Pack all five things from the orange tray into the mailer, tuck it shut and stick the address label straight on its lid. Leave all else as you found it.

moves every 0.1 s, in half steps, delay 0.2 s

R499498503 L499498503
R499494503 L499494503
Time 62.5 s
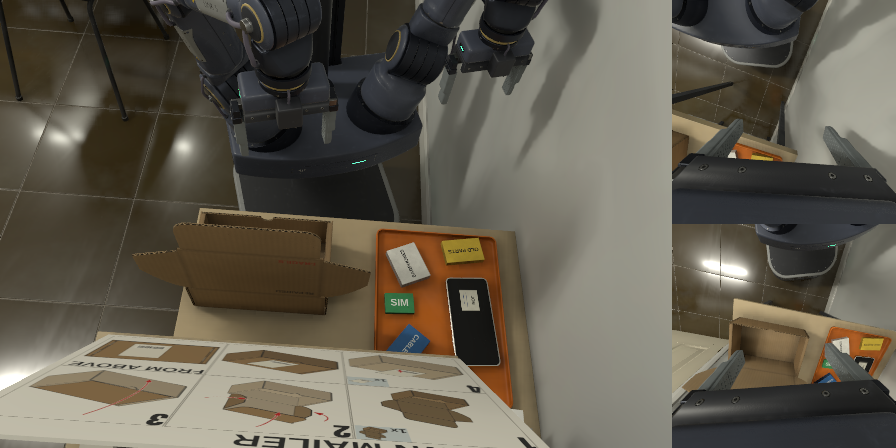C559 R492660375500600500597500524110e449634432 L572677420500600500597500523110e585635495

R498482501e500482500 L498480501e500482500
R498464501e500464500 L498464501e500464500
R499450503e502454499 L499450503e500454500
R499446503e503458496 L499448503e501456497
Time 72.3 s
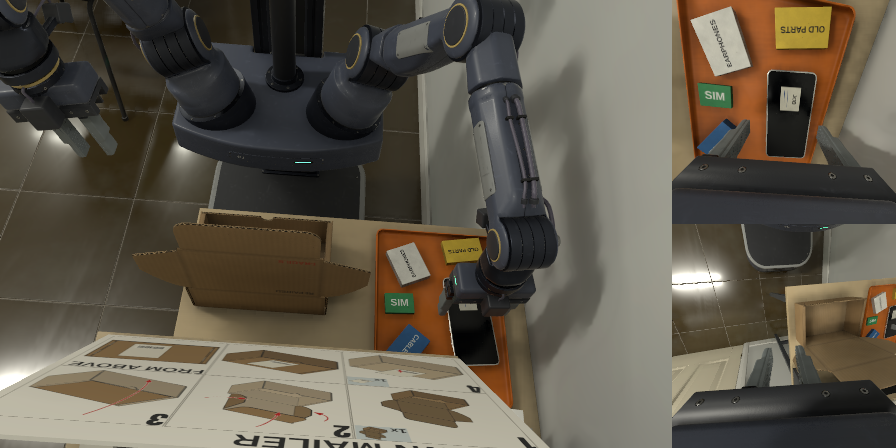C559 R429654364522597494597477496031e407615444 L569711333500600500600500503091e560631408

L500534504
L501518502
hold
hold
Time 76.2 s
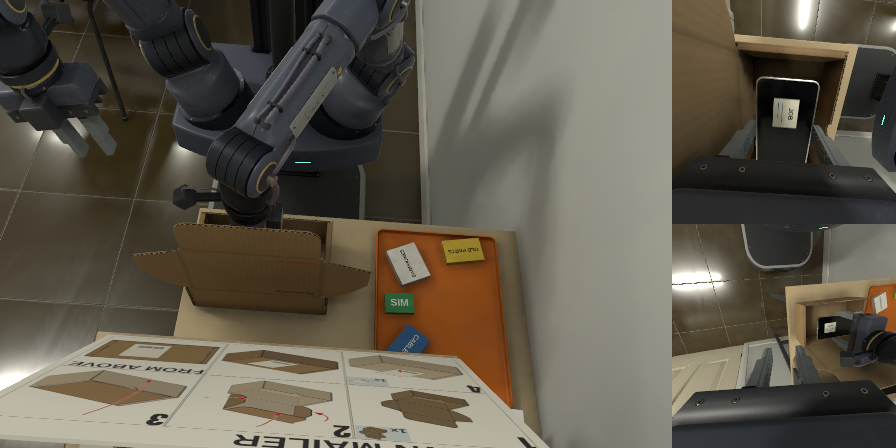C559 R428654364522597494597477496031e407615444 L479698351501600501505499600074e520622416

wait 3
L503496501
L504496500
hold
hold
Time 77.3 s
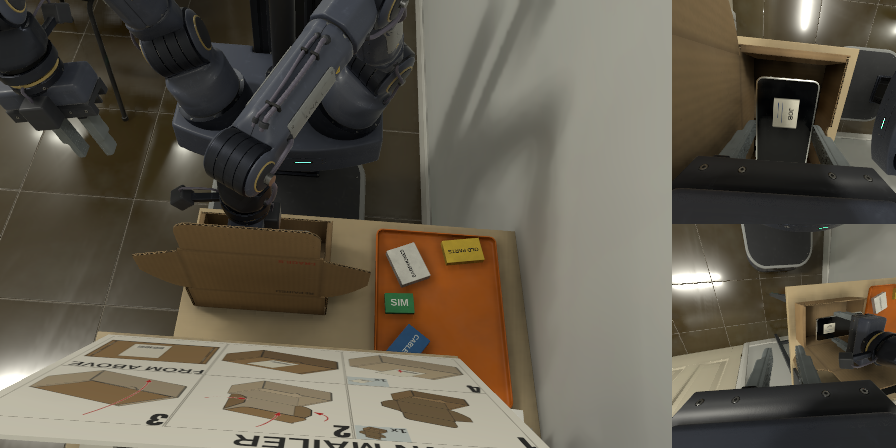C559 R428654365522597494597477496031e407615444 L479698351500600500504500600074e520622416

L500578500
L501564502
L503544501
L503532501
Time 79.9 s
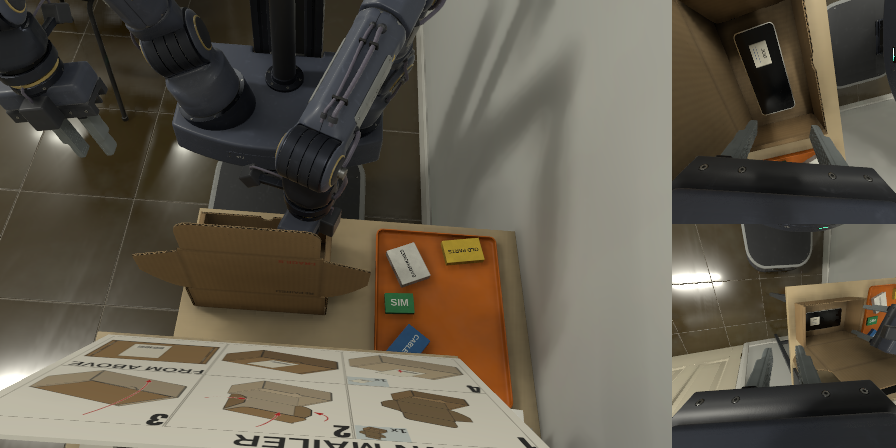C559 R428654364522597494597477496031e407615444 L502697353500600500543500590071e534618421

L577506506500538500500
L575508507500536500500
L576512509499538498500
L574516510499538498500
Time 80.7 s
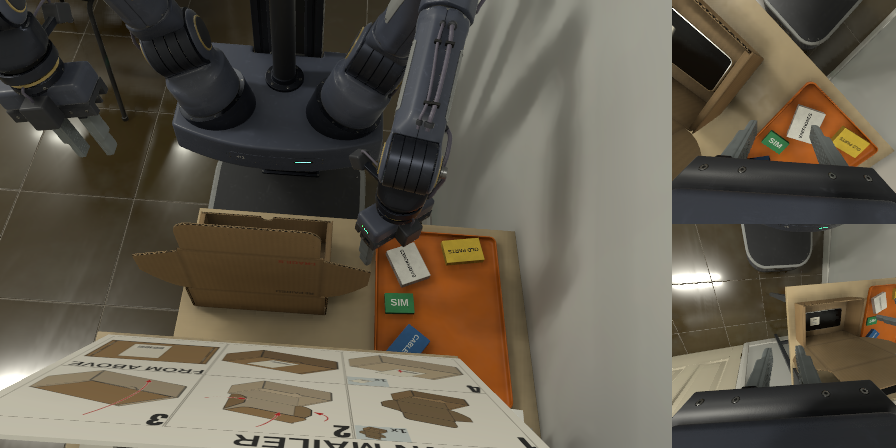C559 R429654365522597494597477496031e407615444 L535702355500600500584500554071e550617427

L543518505499522498500
L524508504500512500500
L508500503500504500500
L501498502
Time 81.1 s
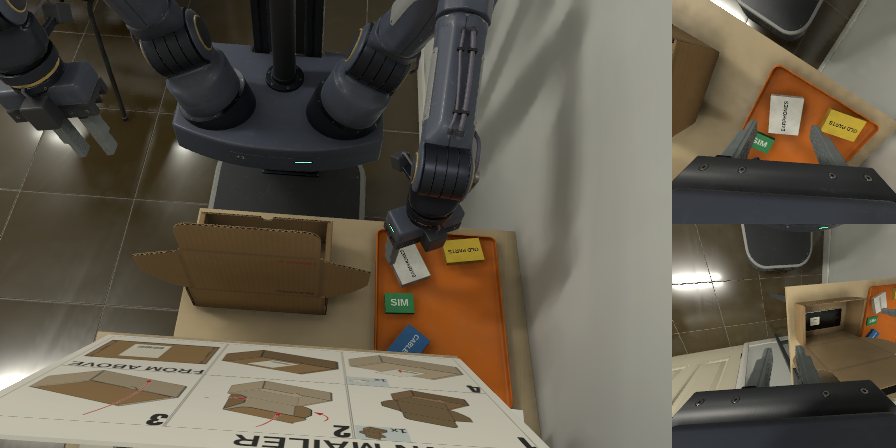C559 R429654365522597494597477496031e407615444 L545707356500600500593500537071e555618428

hold
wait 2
L498498501
hold
hold
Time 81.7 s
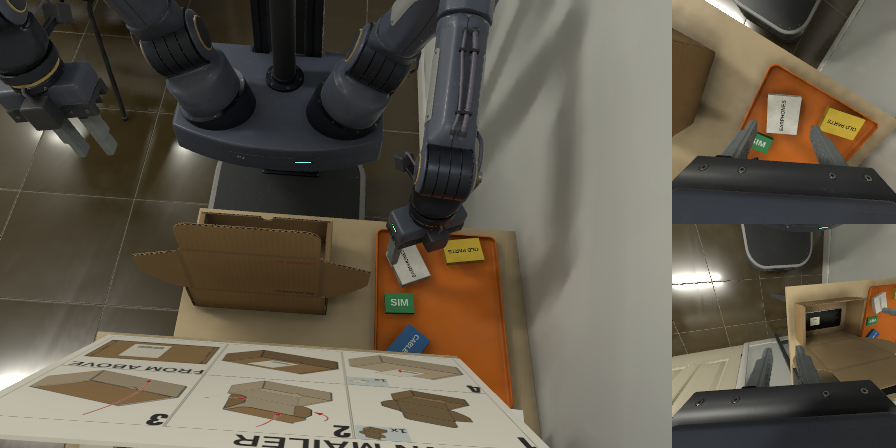C559 R429654365522597494597477496031e407615444 L546707356500600500593500536071e555618428

hold
L499518503
L499538503
L500548504
L499546503
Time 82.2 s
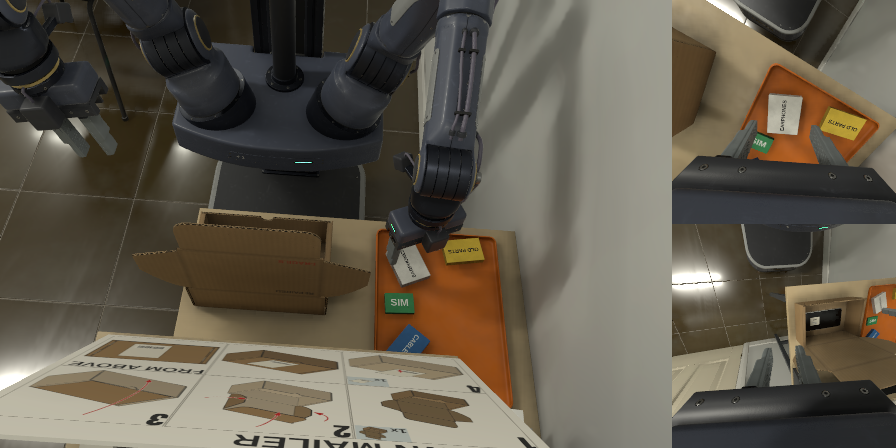C559 R429654365522597494597477496031e407615444 L545708356500600500593500536071e555618428

L499540503
L501532502
L501518502
L501506502500500500500
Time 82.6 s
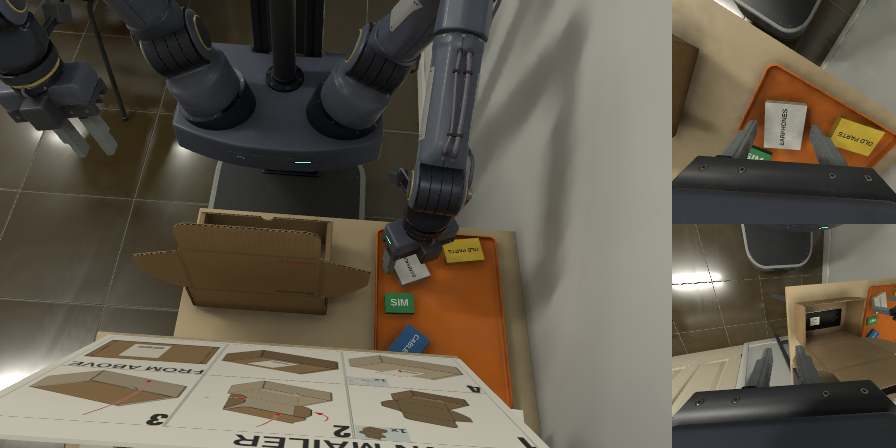C559 R429654364522597494597477496031e407615444 L545718357500600500593500536071e554619424

hold
L499498503500500500470
hold
hold
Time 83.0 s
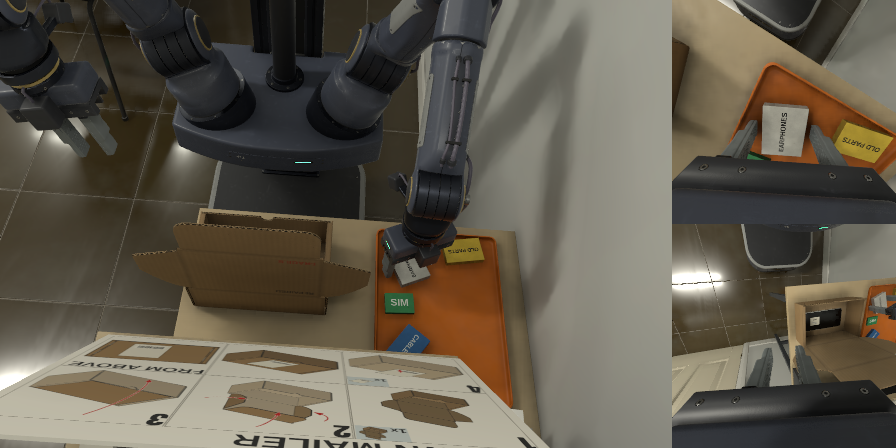C559 R429654365522597494597477496031e407615444 L545721357500600500593500536071e554620422

hold
hold
hold
hold
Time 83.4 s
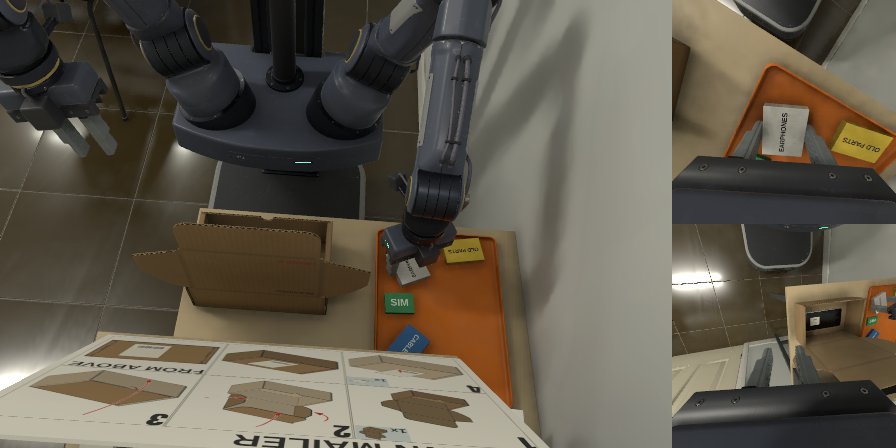C559 R429654365522597494597477496031e407615444 L545721357500600500593500536055e554620423

hold
L500468500
L494436501500502500500
L470418499500506500500
L444418495500510500500
L417432490500514500500
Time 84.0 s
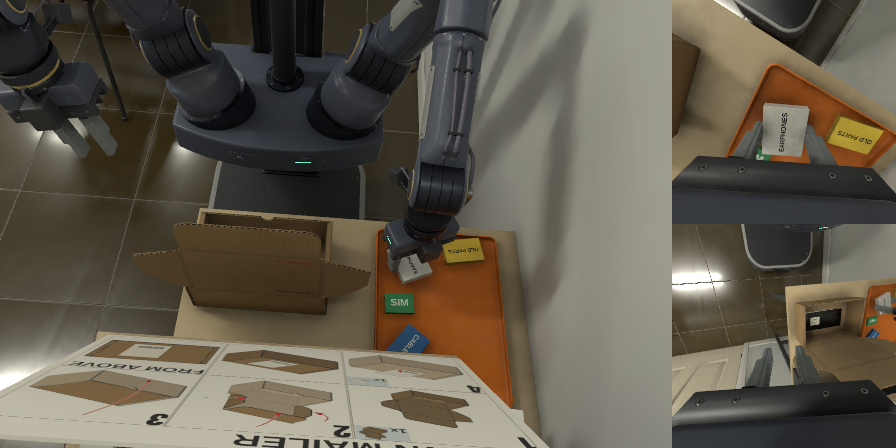C559 R429654364522597494597477496031e407615444 L545714357500600500593500536054e554619425

L402452491500516500500
L391470492500518500500
L386480492500518500500
L385490493500518500500
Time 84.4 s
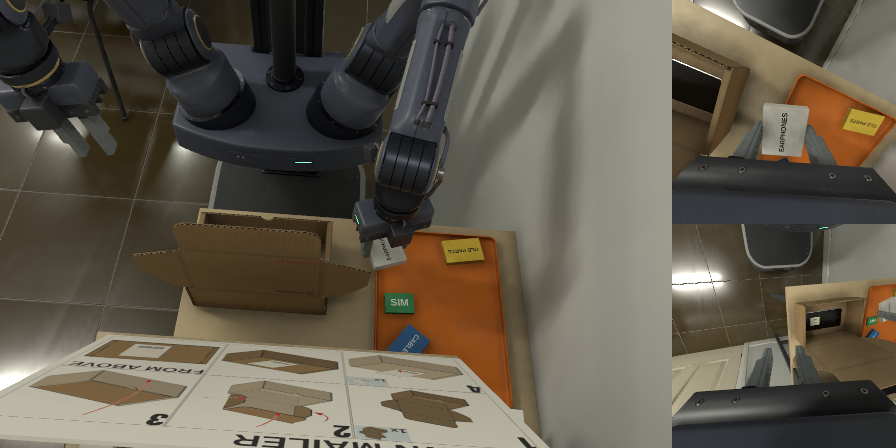C559 R429654365522597494597477496031e407615444 L529700355500600500596500527054e550617426

L388496496500518500500
L388498496501518502500
L387498494501518502500
L389500493498516501500
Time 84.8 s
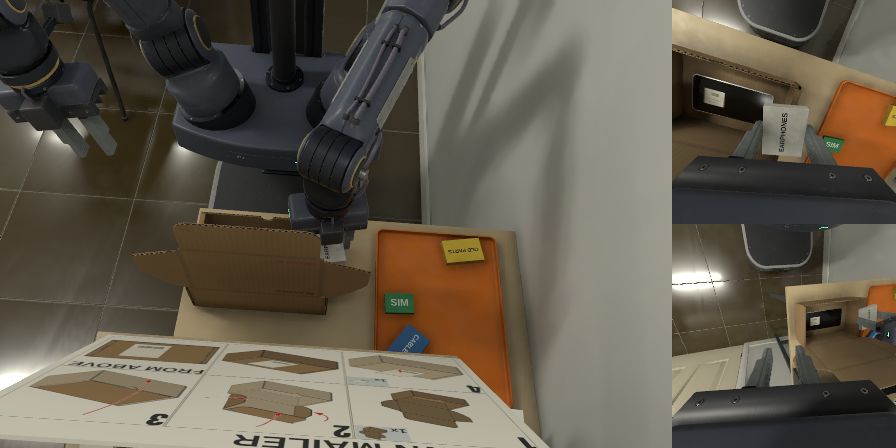C559 R429654364522597494597477496031e407615444 L505698353501600500599499514054e541619420

L388500496498516501500e443524462
L407498497498514501500
L431498497501512502500
L463498498
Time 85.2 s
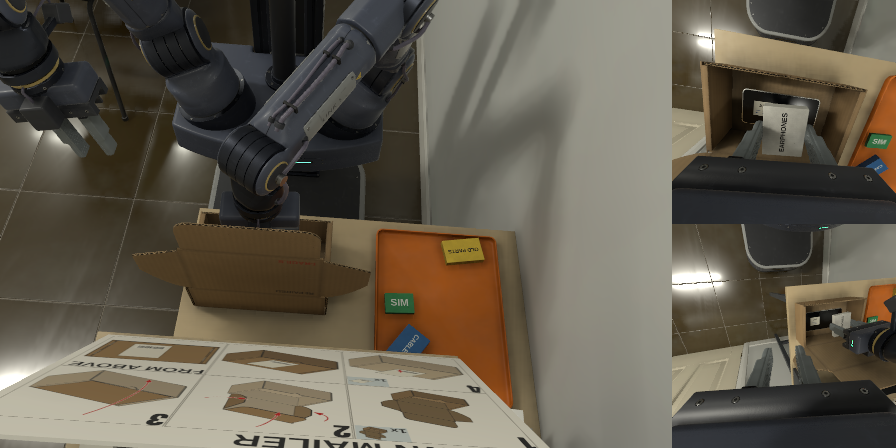C559 R428654365522597494597477496031e407615444 L481698352501600500600499501054e528623412

L489500501498502501500
hold
hold
hold
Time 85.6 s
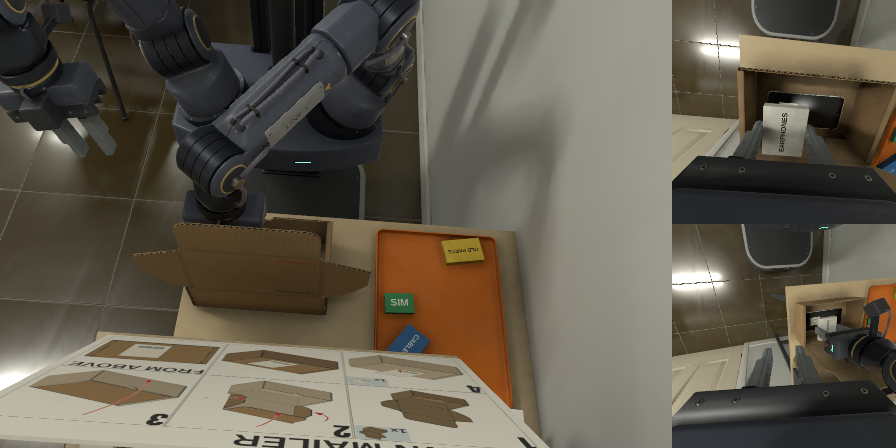C559 R428654364522597494597477496031e407615444 L471698351500600500600500495054e523626409

L501498502
L501510502
L501532502
L502556499
L502572499
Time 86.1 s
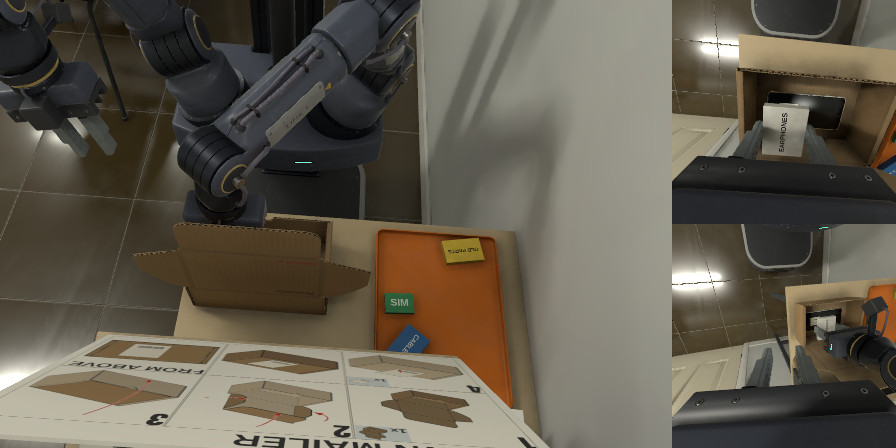C559 R428654365522597494597477496031e407615444 L471699351500600500600500495054e523626409

L502566499
L503550501
L503536501
L503528501
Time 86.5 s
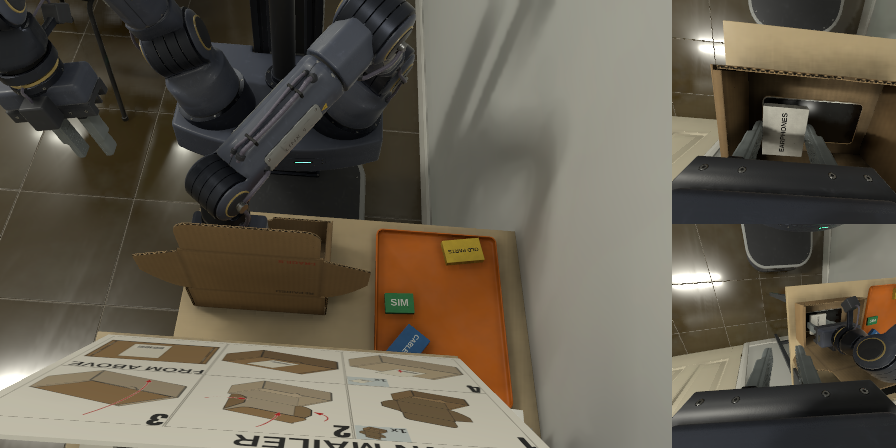C559 R428654364522597494597477496031e407615444 L471713351500600500600500495054e521628406

L501518502500500500515
L501508502500500500511
hold
L501498502
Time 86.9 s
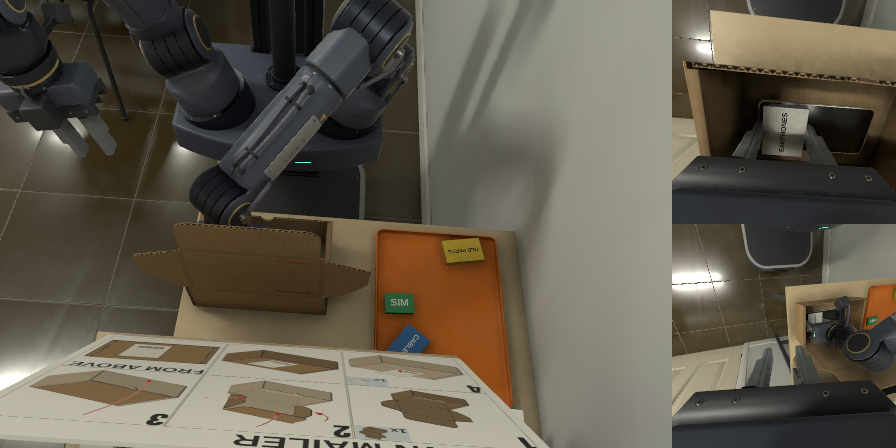C559 R428654364522597494597477496031e407615444 L471719351500600500600500496055e520630404

hold
hold
hold
hold
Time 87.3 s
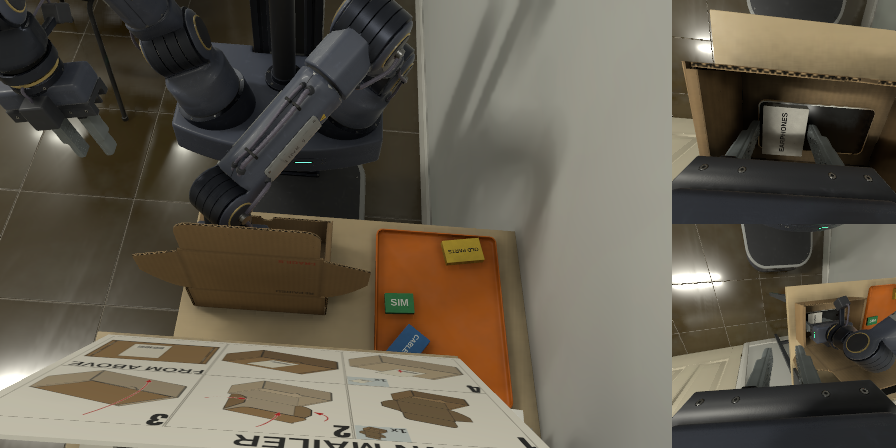C559 R428654365522597494597477496031e407615444 L471719351500600500600500496065e520630404

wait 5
L504470503
L503440505
L503412505
L509404504
L539424503500506500500
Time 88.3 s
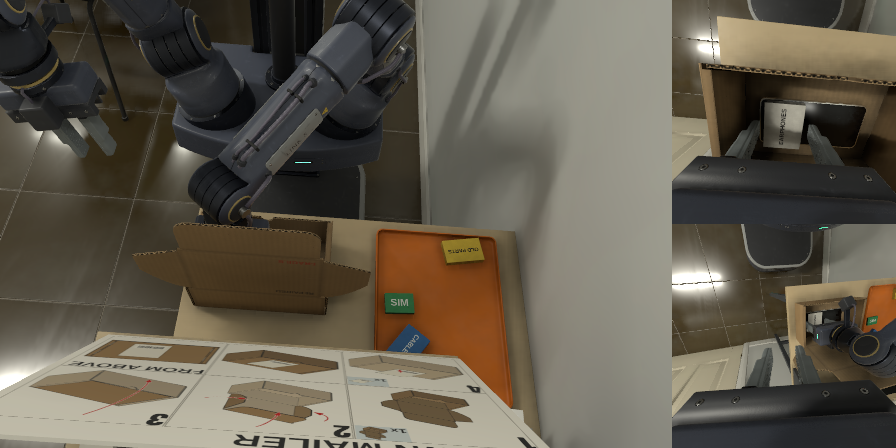C559 R428654364522597494597477496031e407615444 L471713351500600500600500496065e521628406

L573450499500514500500
L598480495502518499500
L609494494502520499500
L610500496500520500500
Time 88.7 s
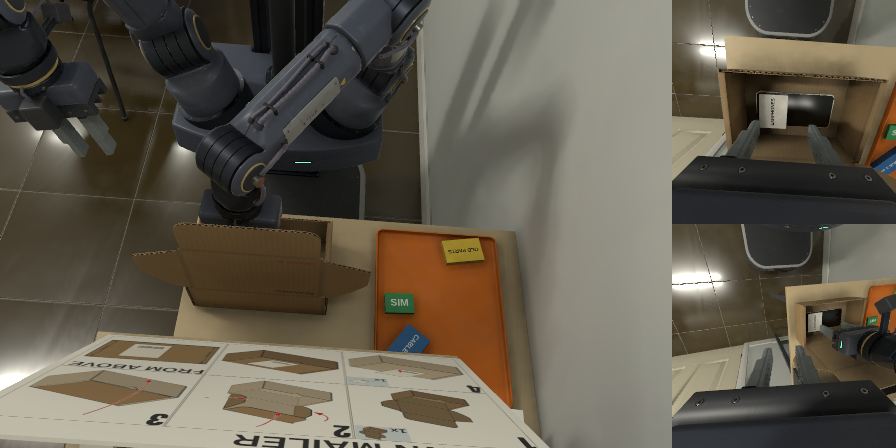C559 R428654365522597494597477496031e407615444 L479697351500600500600500491065e528624411

L610500496500520500500
L610502496500518500500
L610502496500518500500
L608502497500520500500
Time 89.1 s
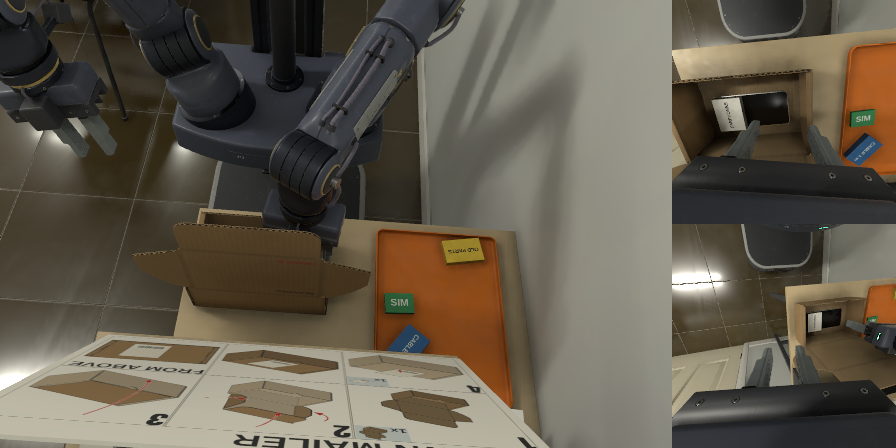C559 R429654364522597494597477496031e407615444 L499697350500600500598500478065e541621416

L609502494499520498500
L603506482499520498500
L597510467500522500500
L570520443500522500500
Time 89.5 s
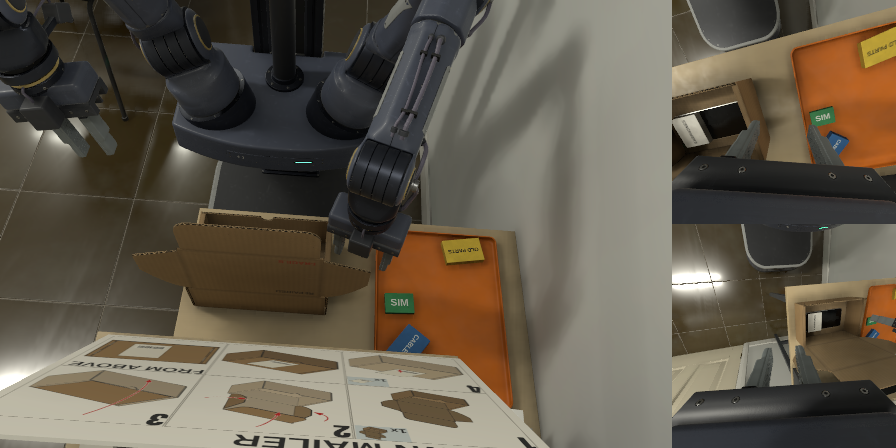C559 R429654365522597494597477496031e407615444 L525697348500600500593500463065e551620420

L546526419499522498500
L521530404499522498500
L510528403500520500500
L503522418500516500500
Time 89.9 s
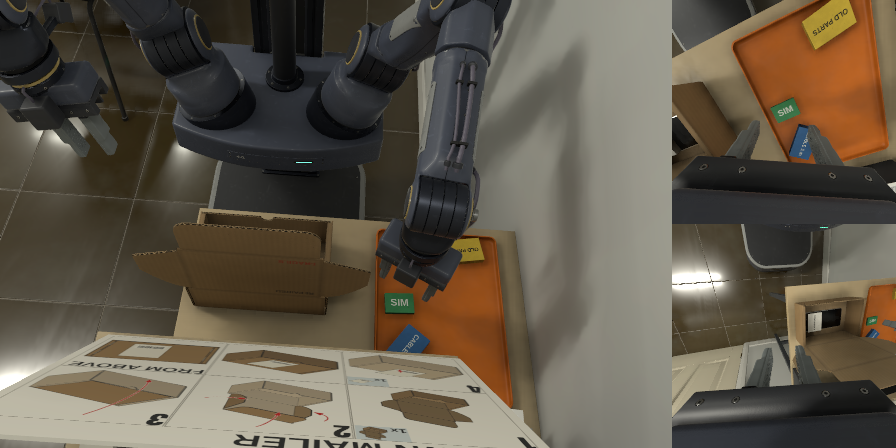C559 R429654365522597494597477496031e407615444 L541701336500600500585500448065e554626412

L500516437499512498500
L496508466
hold
hold
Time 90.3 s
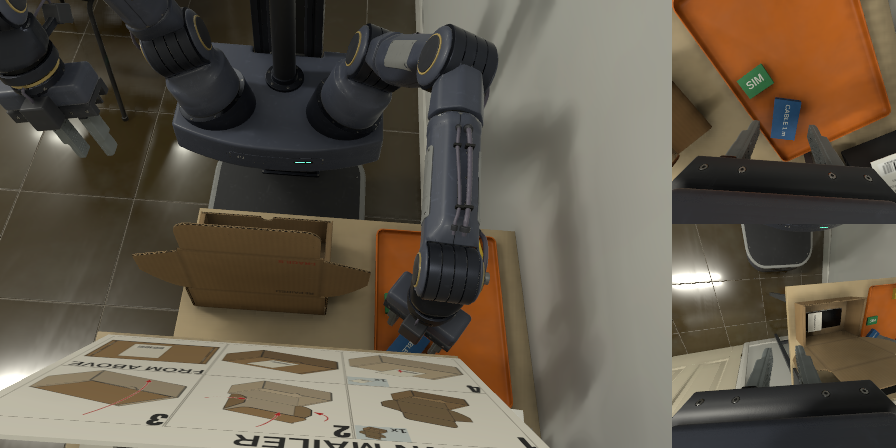C559 R429654364522597494597477496031e407615444 L543707318500600501578501438065e551639396

hold
hold
hold
hold
L498498501
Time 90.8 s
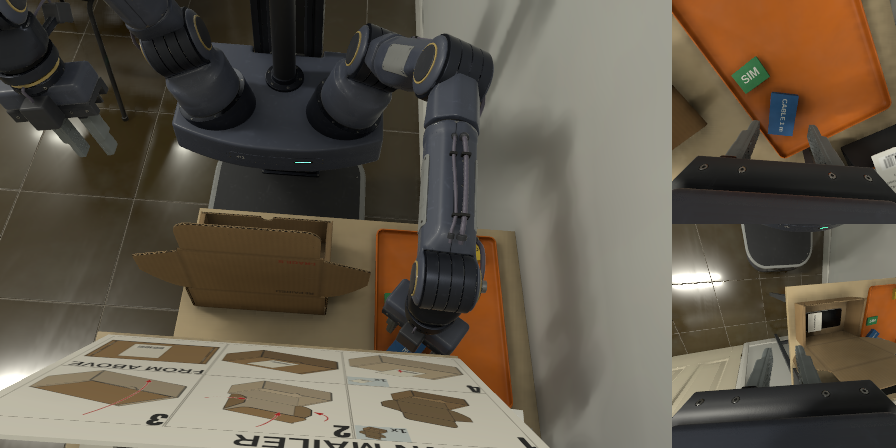C559 R429654365522597494597477496031e407615444 L542707317500600500578500437065e550640395

hold
L499498503
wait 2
L500518504498502501500
L500538504498504501500
L502546504500504500500
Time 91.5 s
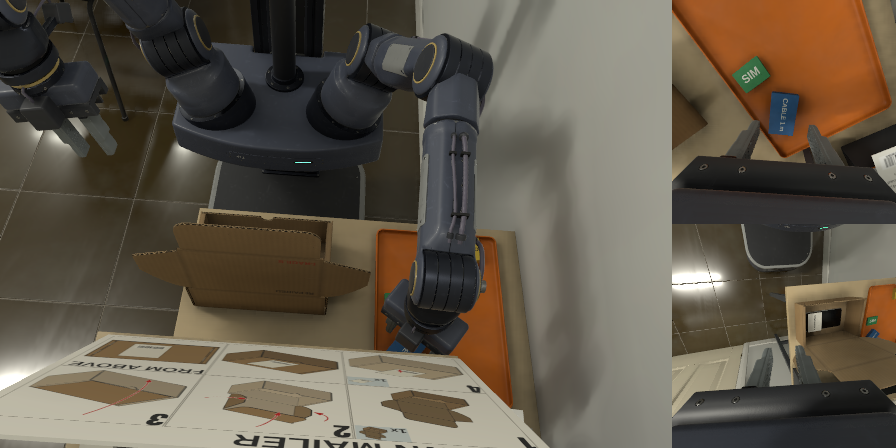C559 R429654364522597494597477496031e407615444 L542707317500600500578500437065e550640395

L500546504500504500500
L500540504
L501532502
L501518502
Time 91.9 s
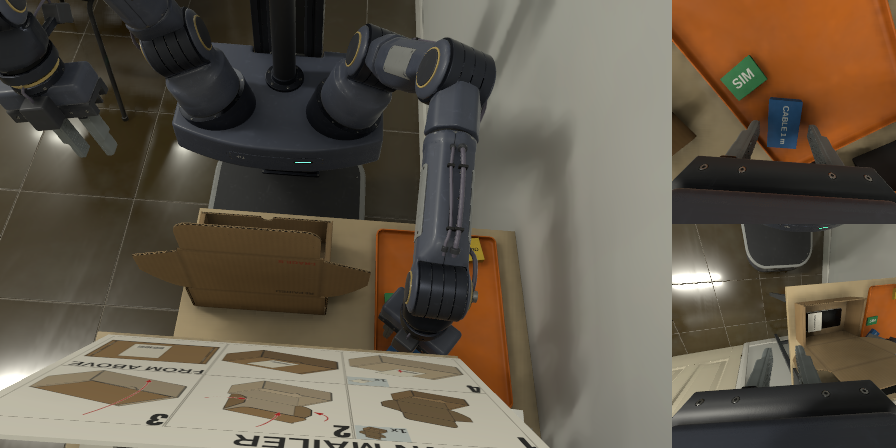C559 R429654364522597494597477496031e407615444 L542717318500600500576500435065e551641394

hold
hold
L500498500500500500467
hold
hold
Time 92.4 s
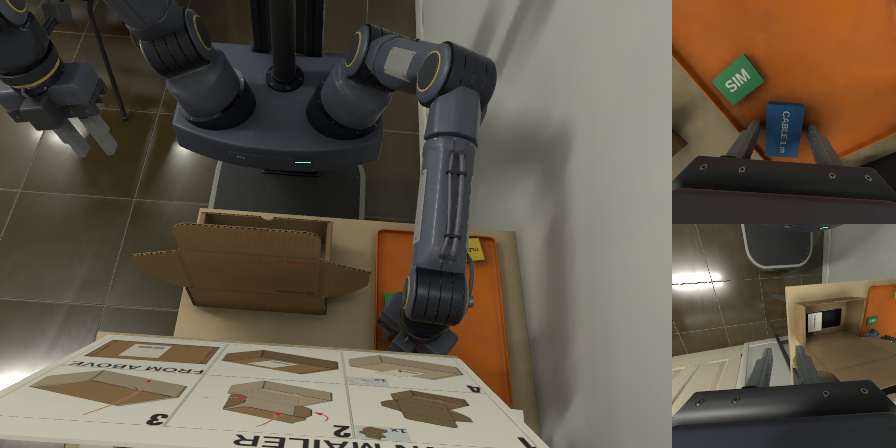C559 R429654365522597494597477496031e407615444 L542721318500600500576500435065e552642393

hold
hold
hold
hold
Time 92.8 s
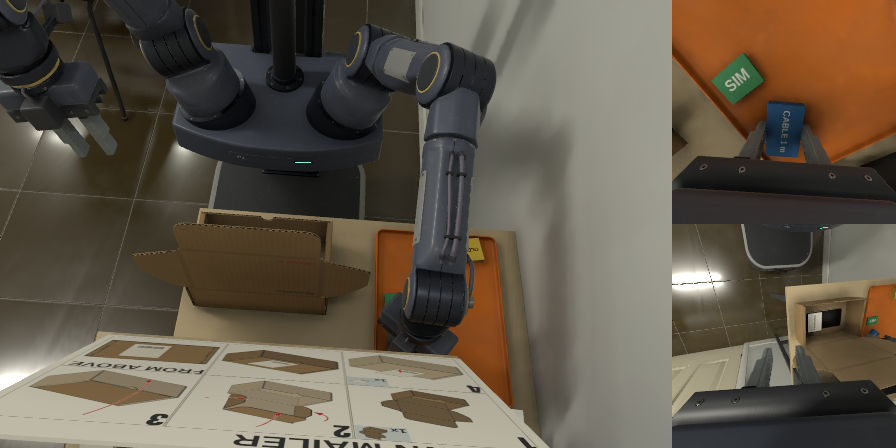C559 R429654365522597494597477496031e407615444 L542721317500600500576500435044e552643393

hold
L499468503
L500440509
L499428538
L500440572500496500500
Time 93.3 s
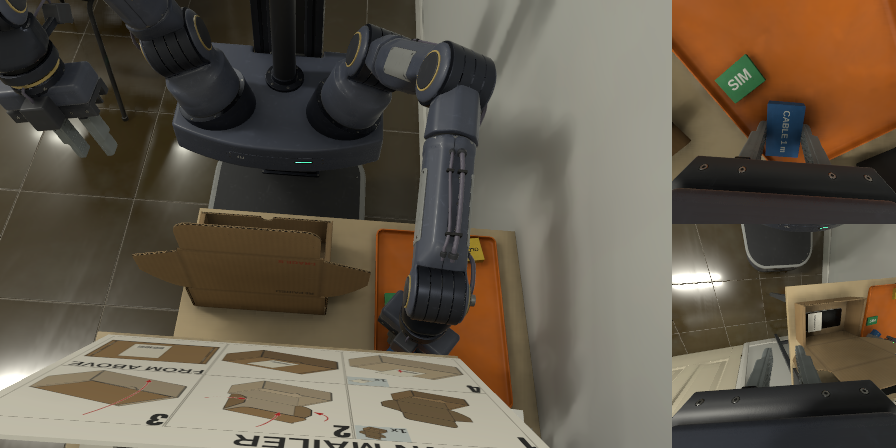C559 R429654364522597494597477496031e407615444 L542717317500600500576500435044e551642394

L495444592500486500500
L487452598501476502500
L468458597503468501500
L449464586503464501500
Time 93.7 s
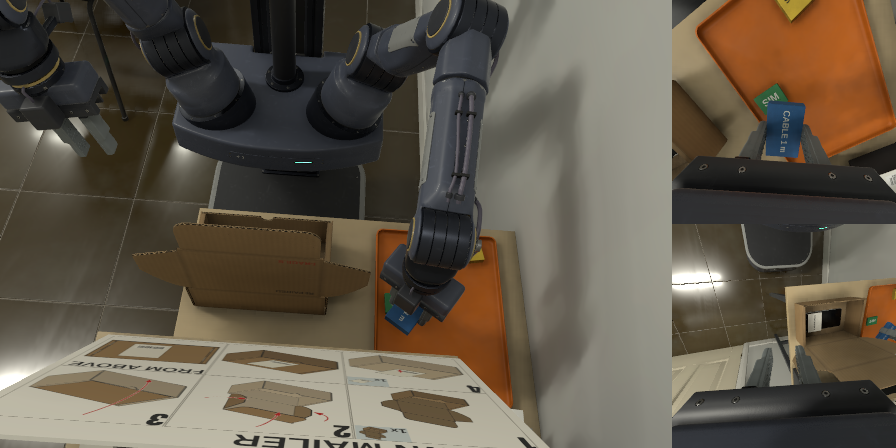C559 R429654365522597494597477496031e407615444 L541704332500600499580499440044e554630406

L422476559502464499500
L401486534500466500500
L389496515500468500500
L388498509501470502500
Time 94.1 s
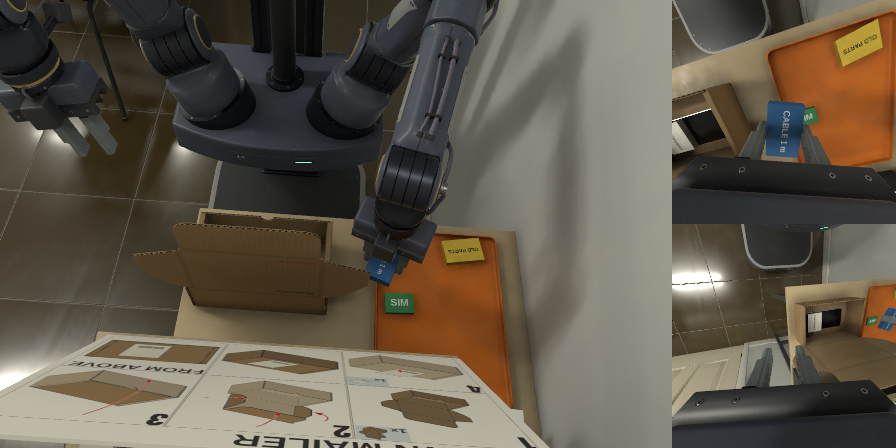C559 R429654365522597494597477496031e407615444 L529698348500600500593500462044e553621420

L387498507501470502500
L391498510500470500500
L410500507500476500500
L431500505498482501500
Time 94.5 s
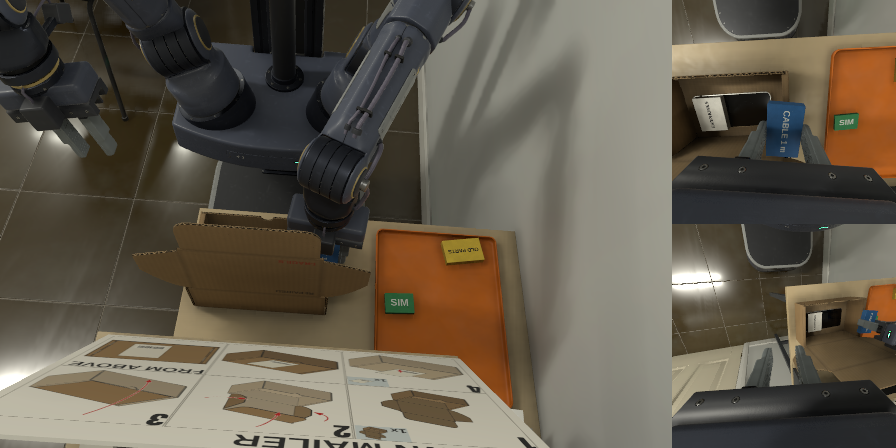C559 R429654364522597494597477496031e407615444 L505698350500600500599500484044e543620417

L463498503499488503500
L488498504
hold
hold
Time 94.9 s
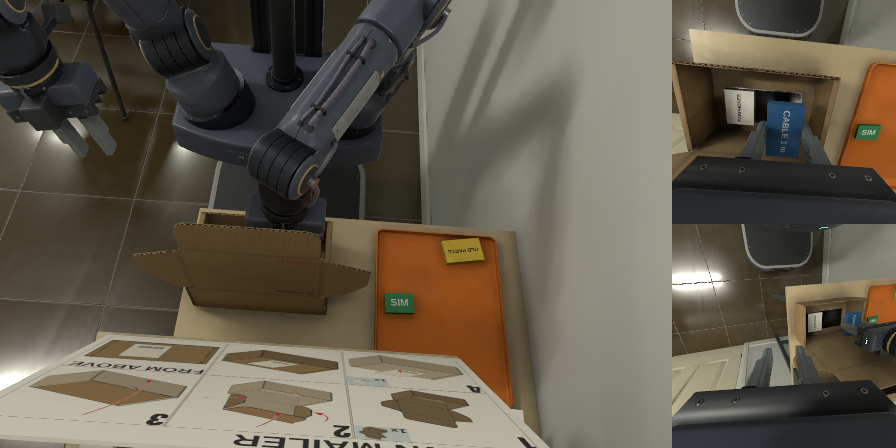C559 R428654365522597494597477496031e407615444 L492698350500600500600500496044e535621414

hold
hold
L503498501
L504498503
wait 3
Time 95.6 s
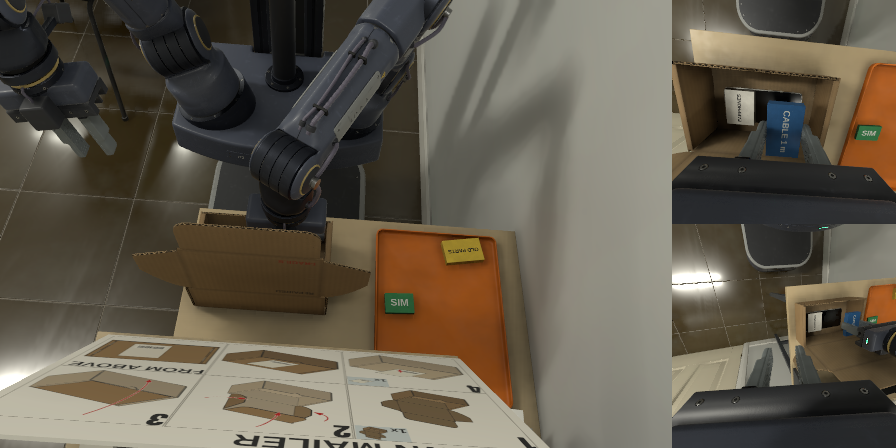C559 R428654365522597494597477496031e407615444 L493698351500600500600500496044e535621414

L500522500
L500548500
L502566499
L502572499e498518474
L500558500
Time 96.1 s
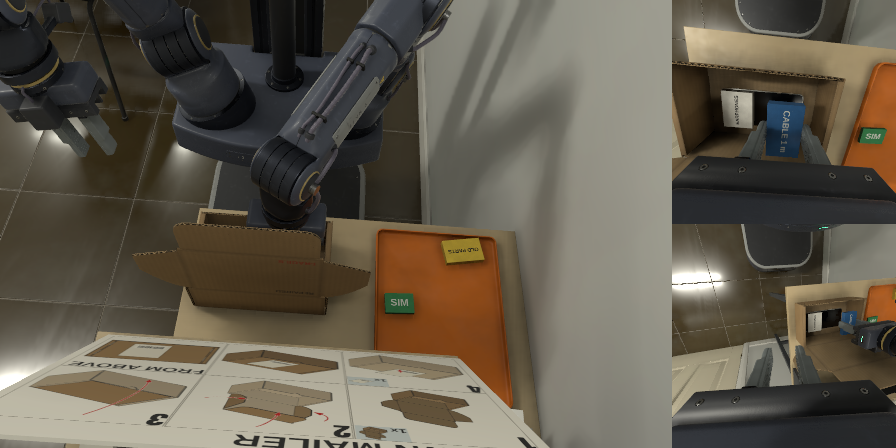C559 R428654365522597494597477496031e407615444 L493703350500600500600500496044e535622413

L501544502
L501528502
L501524502499500498514
L501514502499500498511
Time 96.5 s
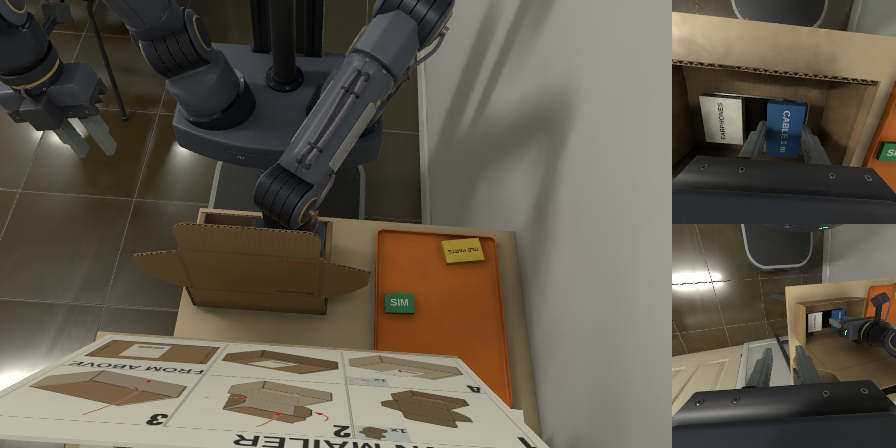C559 R428654364522597494597477496031e407615444 L493715350500600500600500496044e534625409

hold
hold
hold
hold
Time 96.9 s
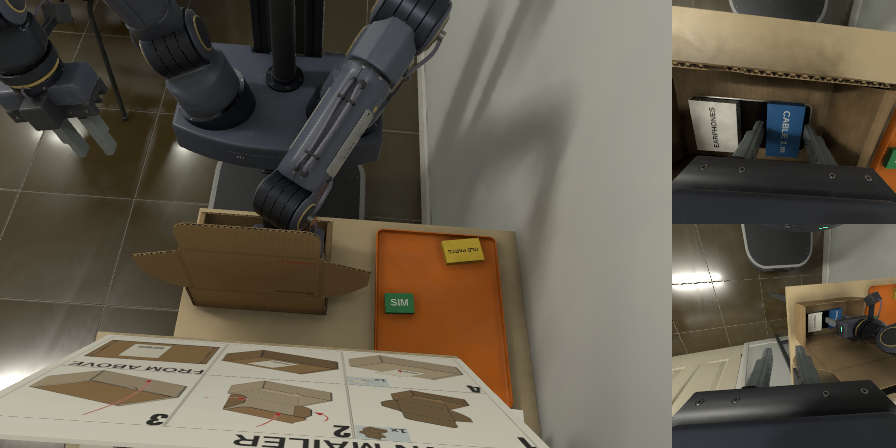C559 R428654365522597494597477496031e407615444 L493719350501600500600499496058e533626408

hold
hold
L501468502
L502434504
L503406505
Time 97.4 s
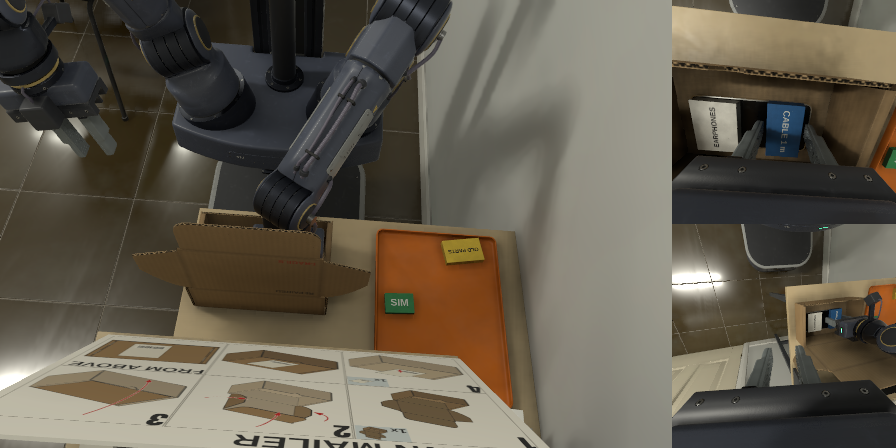C559 R428654365522597494597477496031e407615444 L493719350500600500600500496055e534626408

L510400506500500500531
L546426511501498502500
L585462513501496502500
L608490515502494499500
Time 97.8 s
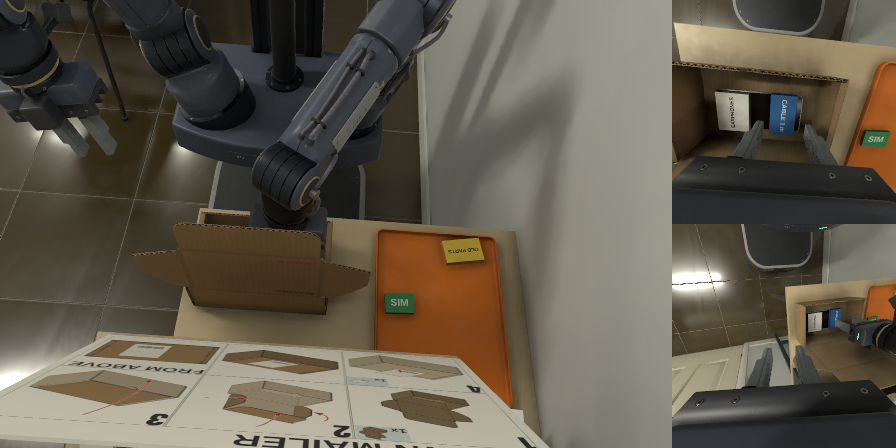C559 R428654365522597494597477496031e407615444 L494702351500600499600500496055e536622414

L613502515502492499500
L612508518500492500500
L613512519500492500500
L614514521499494498500
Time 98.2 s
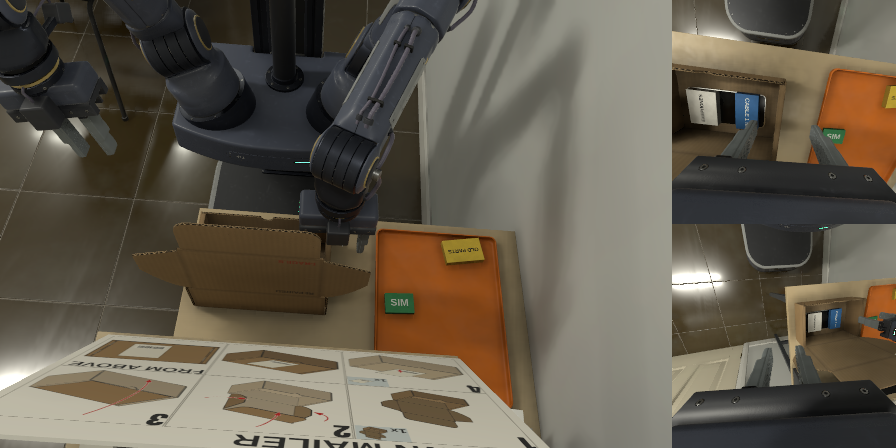C559 R429654365522597494597477496031e407615444 L514697353500600500600500500079e547619422

L610516523499494498500
L611520525500492500500
L609520526502492499500
L611520525502492499500
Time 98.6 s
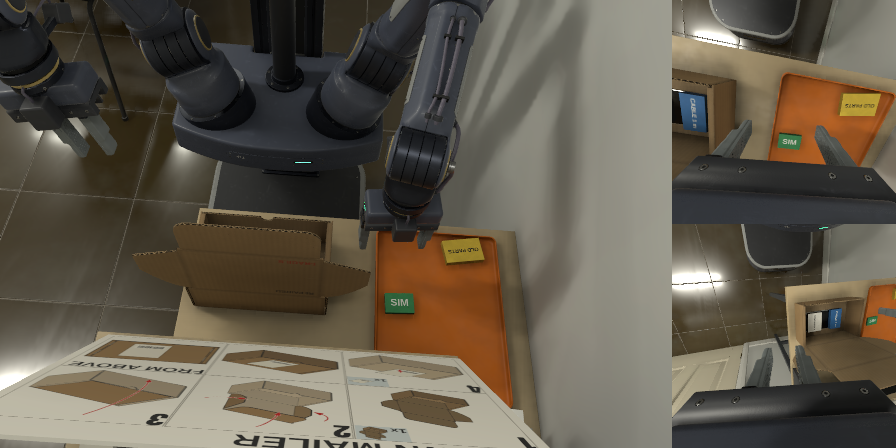C559 R429654365522597494597477496031e407615444 L538700357500600499600500505086e555617430

L606520523499494498500
L591518521499494498500
L566512516500496500500
L536504509
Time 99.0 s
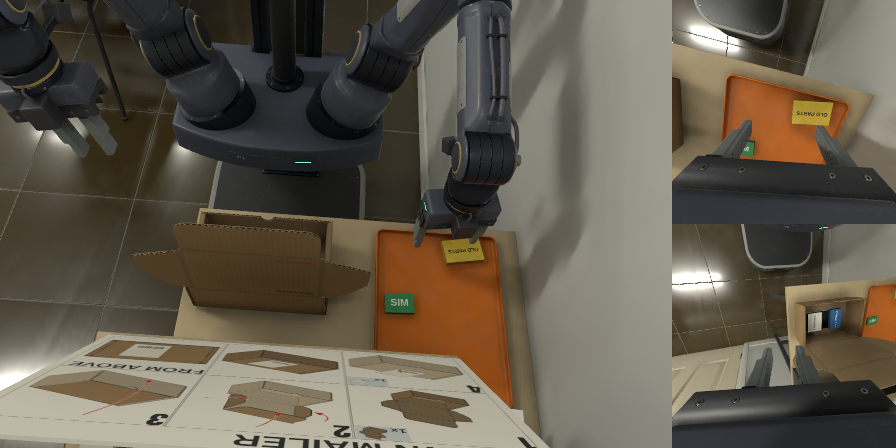C559 R429654364522597494597477496031e407615444 L562705362500600500599500511086e560617435

L513500504
hold
hold
hold
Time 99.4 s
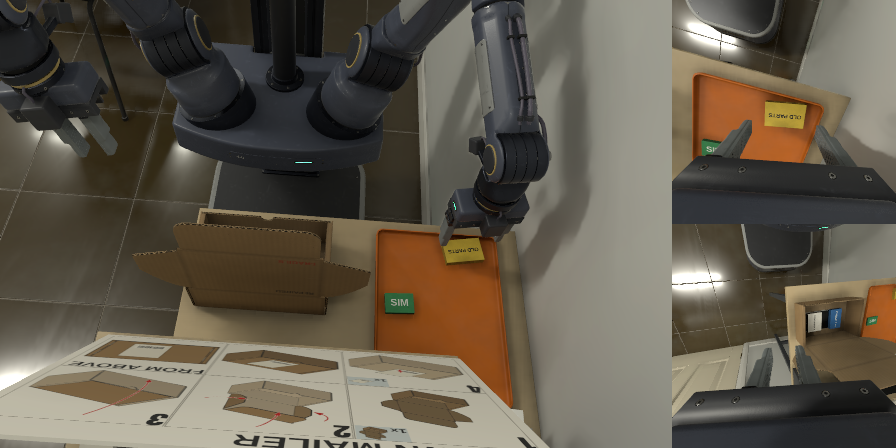C559 R429654365522597494597477496031e407615444 L571707364500600500599500512086e562618436

hold
L496500502
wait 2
L498498501
hold
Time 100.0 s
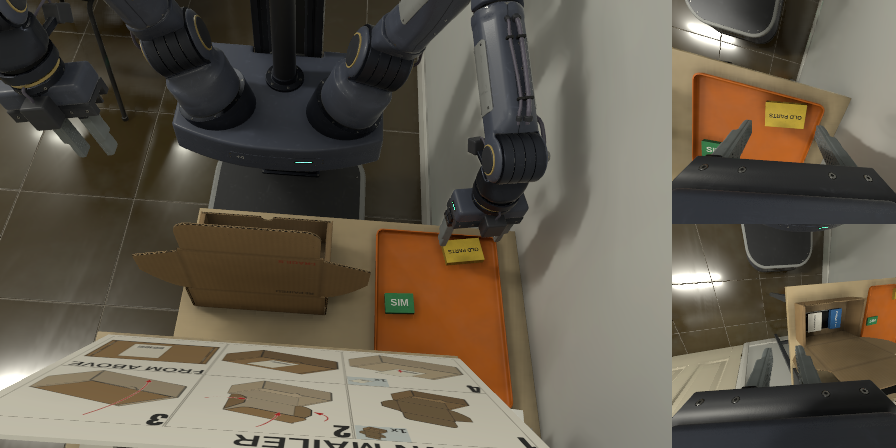C559 R429654364522597494597477496031e407615444 L570707364500600500599500512086e562618436

hold
L499518503
L499538503
L501546502
L501544502
